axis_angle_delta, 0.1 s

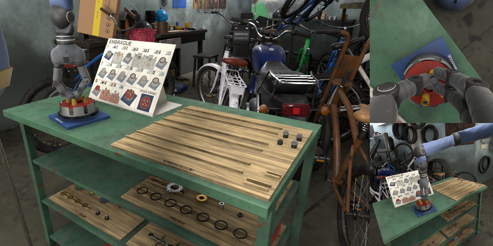R 715 141 111, 1 0 -100, -46 89 0, 3, tips 0 -13 176, 15 12 177, -15 13 177. Base. Camera -171 -511 403, 90 24 -37, 25 -97 0

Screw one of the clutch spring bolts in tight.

position: -0.3 -0.1 -0.3; rotation: 0.00 0.01 -1.00 22.0; gripper: 0.0; thumb: 0.0 0.3 -0.1; index: 0.0 -0.1 0.0; middle: 0.0 -0.1 0.0
base: 0.0 0.0 0.0
